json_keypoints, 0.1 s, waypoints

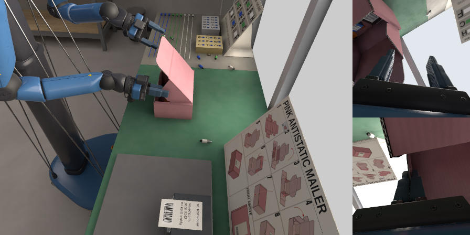R 479 -110 131, 98 1 -19, -1 100 0, 7. L 421 143 216, 88 -2 -47, 32 76 57, 66. Base. Camera 569 -814 731, -5 69 -72, 100 8 1
{"right": {"points": [361.3, -110.5, 153.5, 479.2, -122.9, 130.7, 479.0, -96.3, 130.8]}, "left": {"points": [314.4, 144.9, 271.8, 434.2, 174.9, 240.5, 406.9, 110.2, 191.4]}, "base": [0.0, 0.0, 0.000]}

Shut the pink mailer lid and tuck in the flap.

{"right": {"points": [362.1, -110.5, 153.9, 480.0, -121.7, 131.0, 479.9, -97.6, 131.1]}, "left": {"points": [342.1, 143.4, 304.0, 463.2, 163.6, 270.1, 424.5, 115.4, 210.9]}, "base": [0.0, 0.1, 0.001]}
